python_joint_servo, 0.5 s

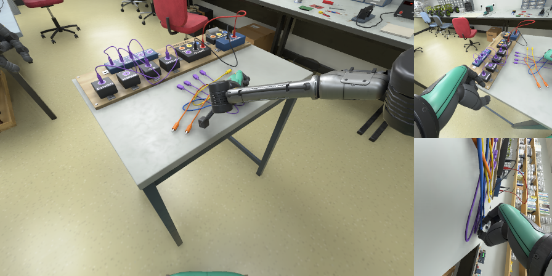R joints 102 17 -117 81 28 -79 48, 669 -137 11, 30 -77 -57, 94 33 5, 0, tips 14 37 122, 17 58 125, 7 45 63, -10 42 56, -22 41 51. L joints 89 87 -62 97 109 -65 17, 522 384 212, 0 -46 -89, -100 1 -1, 13, tips 15 -27 124, 15 -66 125, 6 -43 74, -10 -40 66, -21 -39 59. Torso joints 199. Base. Head 0 40. Camera 161 0 401, 64 0 -77, 0 -100 0
right.servo_j([1.776, 0.296, -2.034, 1.411, 0.494, -1.374, 0.840])
right.gripper.move(0.000)
right.move_thumb(0.014, 0.037, 0.122)
right.move_index(0.017, 0.058, 0.125)
right.move_middle(0.007, 0.045, 0.063)
right.move_ring(-0.010, 0.042, 0.056)
right.move_little(-0.022, 0.041, 0.051)
left.servo_j([1.558, 1.519, -1.074, 1.685, 1.898, -1.141, 0.297])
left.gripper.move(0.013)
left.move_thumb(0.015, -0.027, 0.124)
left.move_index(0.015, -0.066, 0.125)
left.move_middle(0.006, -0.043, 0.074)
left.move_ring(-0.010, -0.040, 0.066)
left.move_little(-0.021, -0.039, 0.059)
torso.move(0.199)
base.move(0.000, 0.000, 0.000)
head.move(0.000, 0.697)

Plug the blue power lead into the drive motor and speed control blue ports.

right.servo_j([1.910, 0.280, -1.964, 1.462, 0.659, -1.450, 0.691])
right.move_thumb(0.015, 0.039, 0.122)
right.move_index(0.017, 0.053, 0.123)
right.move_middle(0.006, 0.045, 0.063)
right.move_ring(-0.010, 0.043, 0.056)
right.move_little(-0.021, 0.042, 0.051)
left.servo_j([1.561, 1.517, -1.072, 1.685, 1.897, -1.144, 0.299])
left.move_middle(0.007, -0.043, 0.073)
left.move_little(-0.021, -0.040, 0.059)
torso.move(0.198)
head.move(0.003, 0.695)
